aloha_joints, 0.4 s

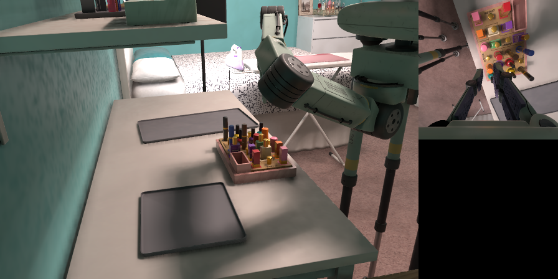R joints -4 111 56 121 -126 -104 -5, 361 -295 1021, 0 -1 -100, 83 -56 0, 21. Torso joints 588. Base. Camera 1073 562 1344, -45 -80 -39, -86 50 -4
[-0.064, 1.942, 0.986, 2.117, -2.207, -1.815, -0.085, 0.17, 0.588, 0.000, 0.000, 0.000]

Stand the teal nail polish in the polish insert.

[-0.066, 1.941, 0.988, 2.117, -2.209, -1.821, -0.083, 0.17, 0.588, 0.000, 0.000, 0.000]
